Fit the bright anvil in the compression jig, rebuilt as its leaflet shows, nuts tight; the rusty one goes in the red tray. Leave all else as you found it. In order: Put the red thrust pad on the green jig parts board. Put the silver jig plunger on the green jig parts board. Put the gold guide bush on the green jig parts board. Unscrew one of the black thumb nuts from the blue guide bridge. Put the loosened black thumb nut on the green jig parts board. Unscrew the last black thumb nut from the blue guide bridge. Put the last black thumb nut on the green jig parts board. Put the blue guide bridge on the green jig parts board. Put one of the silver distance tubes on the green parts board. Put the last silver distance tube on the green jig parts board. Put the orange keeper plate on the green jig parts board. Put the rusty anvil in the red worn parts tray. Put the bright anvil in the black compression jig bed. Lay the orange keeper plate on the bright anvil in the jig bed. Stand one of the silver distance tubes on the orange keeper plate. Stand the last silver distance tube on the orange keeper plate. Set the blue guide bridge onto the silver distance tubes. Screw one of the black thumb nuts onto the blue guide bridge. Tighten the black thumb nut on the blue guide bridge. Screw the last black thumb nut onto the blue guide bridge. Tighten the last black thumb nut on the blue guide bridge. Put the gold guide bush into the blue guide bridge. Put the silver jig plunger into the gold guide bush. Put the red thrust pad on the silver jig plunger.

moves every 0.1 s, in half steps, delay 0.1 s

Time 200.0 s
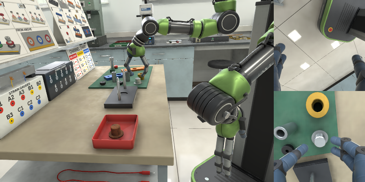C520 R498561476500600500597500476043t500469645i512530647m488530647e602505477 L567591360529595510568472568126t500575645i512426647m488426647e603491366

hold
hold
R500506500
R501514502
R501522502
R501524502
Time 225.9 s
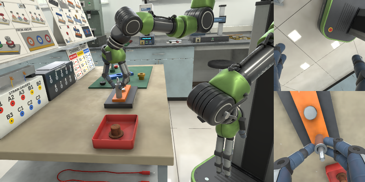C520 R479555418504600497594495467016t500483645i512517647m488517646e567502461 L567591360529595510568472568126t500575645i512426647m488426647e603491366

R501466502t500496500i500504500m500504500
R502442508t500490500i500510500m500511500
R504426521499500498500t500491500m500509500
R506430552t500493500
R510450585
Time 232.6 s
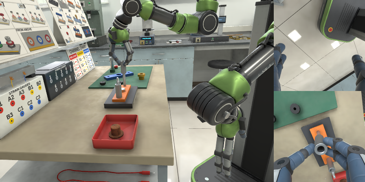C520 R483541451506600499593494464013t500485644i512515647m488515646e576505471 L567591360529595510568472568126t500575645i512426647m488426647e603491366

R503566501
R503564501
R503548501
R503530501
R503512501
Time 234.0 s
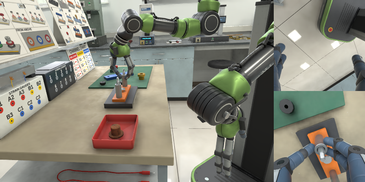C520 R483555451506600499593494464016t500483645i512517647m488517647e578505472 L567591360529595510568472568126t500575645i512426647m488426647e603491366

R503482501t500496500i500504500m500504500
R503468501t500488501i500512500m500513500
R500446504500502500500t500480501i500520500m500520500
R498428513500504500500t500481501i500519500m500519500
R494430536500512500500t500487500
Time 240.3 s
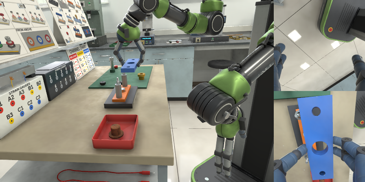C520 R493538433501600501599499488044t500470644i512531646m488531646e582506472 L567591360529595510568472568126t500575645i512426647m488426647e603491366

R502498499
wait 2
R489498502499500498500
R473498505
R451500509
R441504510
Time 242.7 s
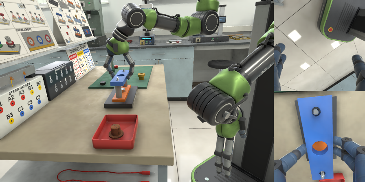C520 R482550434502600500599498489046t500469645i512532647m488532647e576505469 L567591360529595510568472568126t500575645i512426647m488426647e603491366

R503482501t500497499i500503499m500503499
R501468502t500492500i500507500m500507500
R495452510i500506500m500506500
R485442526500502500500t500494501
R468454555500506500500
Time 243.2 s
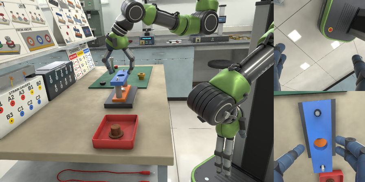C520 R481544435502600500599498489061t500461645i512539647m488539647e575504469 L567591360529595510568472568126t500575645i512426647m488426647e603491366

R450474580500508500500
R438494599500510500500
R434504606500510500500
R435520608501510502500
R437536604501510502500
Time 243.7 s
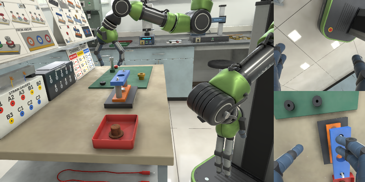C520 R469540454503600500598497482063t500459645i512540647m488540646e568503471 L567591360529595510568472568126t500575645i512426647m488426647e603491366

R443558594502508503500
R450574582502508503500
R457584571500506504500
R465584561500506504500
R476568541
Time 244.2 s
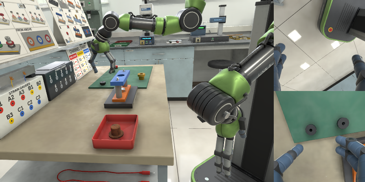C520 R456555474502600500597498476063t500459645i512540647m488540646e560501475 L567591360529595510568472568126t500575645i512426647m488426647e603491366

R489548523
R498524508
R501510502
hold
hold
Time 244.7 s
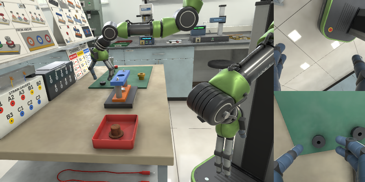C520 R453564479500600500597500475063t500459645i512540647m488540646e557500476 L567591360529595510568472568126t500575645i512426647m488426647e604491366

hold
R502504499t500504500i500496500m500496500
R502512499t500505500i500495500m500495500
R500518500t500505500i500495500m500495500
R500520500500502500500t500505500i500495500m500495500
R500518500t500506499i500495499m500495499
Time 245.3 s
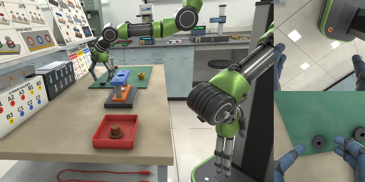C520 R453566479500600500597500475055t500463645i512536647m488536647e556499476 L567591360529595510568472568126t500575645i512426647m488426647e603491366

R502516499t500502500i500497500m500497500
Rt500508499i500494499m500494499
Rt500499501i500500501m500500501
Ri500501500
hold
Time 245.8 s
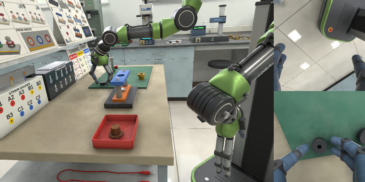C520 R453569479500600500597500474042t500470645i512530646m488530646e555499476 L567591360529595510568472568126t500575645i512426647m488426647e603491366

Rm500501500
R503498501t500505500i500496500m500495500
R501500502t500512500i500488500m500487500
R501502502t500513500
Rt500511500i500488500m500492500
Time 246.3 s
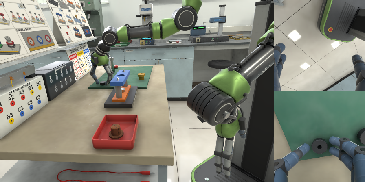C520 R453570479500600500597500474033t500474646i512525647m488524647e555499476 L567591360529595510568472568126t500575645i512426647m488426647e603491366

Ri500495500m500494500
Rt500503499i500498500m500497499
Rt500509496i500494497m500492497
R503496501499500498500t500515493i500489496m500488495
R502492499500500496500t500517493i500488495m500487495
R502484499500500496500m500486495
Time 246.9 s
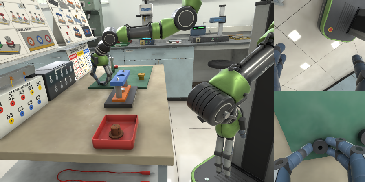C520 R453570479501600500597499474022t500480645i512520646m488520647e555499476 L567591360529595510568472568126t500575645i512426647m488426647e603491366

R504474495
R510458482499496498500i500487496
R519442462500494500500
R529430440500490500500
R538426420500486500500
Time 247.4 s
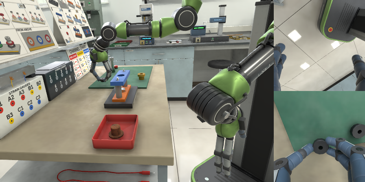C520 R454563476503600500597497476022t500481645i512520646m488520647e556499475 L567591360529595510568472568126t500575645i512426647m488426647e604491366

R542426408497484499500
R545428405497484499500
R545430405499486498500
R547434401500484500500
R547446396500484500500
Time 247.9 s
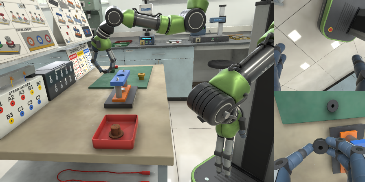C520 R463547456502600499599497487022t500481645i512520646m488520647e563502471 L567591360529595510568472568126t500575645i512426647m488426647e603491366

R549458393499482498500
R551472389499482498500
R551484389499482498500
R550494394500484500500
R545500405500484500500
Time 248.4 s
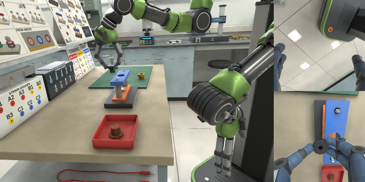C520 R473539432503600500600497500022t500481645i512520646m488520647e567502466 L567591360529595510568472568126t500575645i512426647m488426647e603491366

R534508432
R522514459499492498500
R510512482
hold
hold
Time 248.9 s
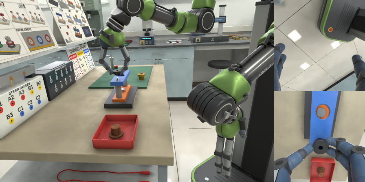C520 R480541418503600501600497508022t500481645i512520646m488520647e568502463 L567591360529595510568472568126t500575645i512426647m488426647e603491366

hold
R501500502498500501500
R501504502499500503500
R502510503
R504514502
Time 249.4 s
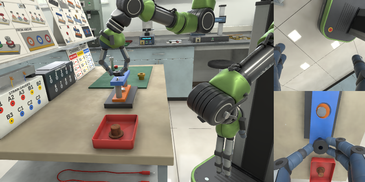C520 R479542418502600500600498509022t500481645i512520646m488520647e568502463 L567591360529595510568472568126t500575645i512426647m488426647e604491366

R503514501
R500512500
hold
hold
hold
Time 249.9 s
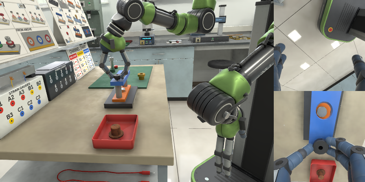C520 R480544418502600500600498509022t500481645i512520646m488520647e569502463 L567591360529595510568472568126t500575645i512426647m488426647e604491366

R503500501498506501500t500511497i500490497m500489497
R503498501499512503500t500504499i500497499m500496499
R509498499t500499500i500501500m500501500
R517496497500506504500t500498500i500502500m500502500
R524496490t500498500i500504500m500504500
R530498484t500498499i500505500m500505500
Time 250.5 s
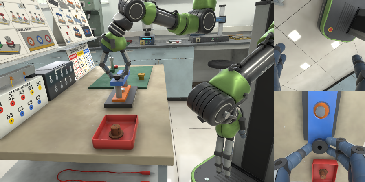C520 R480544418501600500600499503026t500477646i512521646m488520647e570503464 L567591360529595510568472568126t500575645i512426647m488426647e603491366

R538498474t500491499i500512500m500512500
R547500469t500483498i500519500m500519499
R551498471t500475497i500524500m500524499
R544498480t500469497i500526500m500526500
R525498506t500482500i500518500
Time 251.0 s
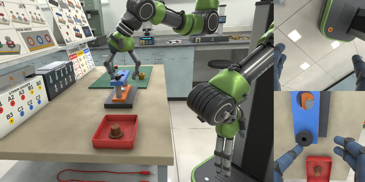C520 R488544412500600500600500503068t500455645i512540647m488540647e574504464 L567591360529595510568472568126t500575645i512426647m488426647e604491366

R508500535t500495501
R510500562t500504502
R525500571t500504501
R544500564
R557500543t500510502
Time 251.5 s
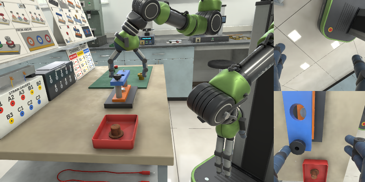C520 R492544420499600500600501503108t500433644i512558647m488558647e580505469 L567591360529595510568472568126t500575645i512426647m488426647e603491366

R550498502t500512503
R531498467t500507501
R502500438t500501500
R477502427t500498500
R459500436
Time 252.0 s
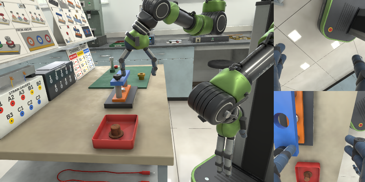C520 R500544420500600500600500503096t500445646i512558647m488558647e585506472 L567591360529595510568472568126t500575645i512426647m488426647e603491366

R450498460t500491499
R456498501t500492499
R475498536t500498499
R504498563
R526498573
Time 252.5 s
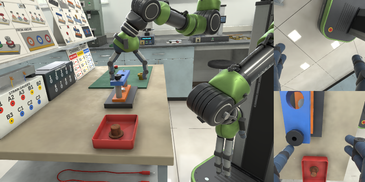C520 R491544414500600500600500503101t500440646i512558647m488558647e577504466 L567591360529595510568472568126t500575645i512426647m488426647e603491366

R544498564t500504501
R557498543t500510502
R550498502t500512503
R533500466t500506501
R502500438t500501500
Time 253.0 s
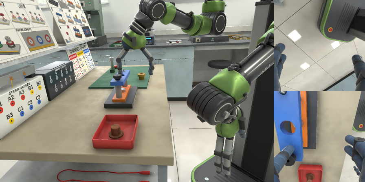C520 R499544425500600500600500503099t500441646i512558647m488558647e586506473 L567591360529595510568472568126t500575645i512426647m488426647e604491366

R477500427t500498500
R457498437
R450498460t500491499
R456498501t500492499
R475498536t500498499
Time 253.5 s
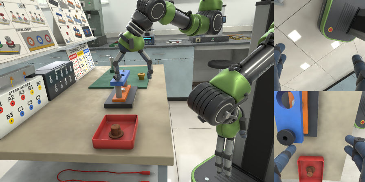C520 R494544411500600500600500503098t500443646i512558647m488558647e578504466 L567591360529595510568472568126t500575645i512426647m488426647e603490366

R504498563
R526498573
R546500563t500504501
R556500541t500510502
R550500502t500512503
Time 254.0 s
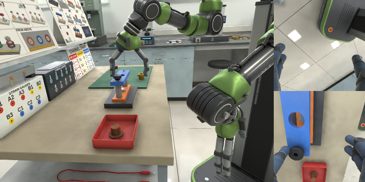C520 R493544423500600500600500503108t500433643i512558647m488558647e582505471 L567591360529595510568472568126t500575645i512426647m488426647e604491366

R531500467
R502500438t500501500
R477500427t500498500
R460498438t500495499
R451498458t500490499
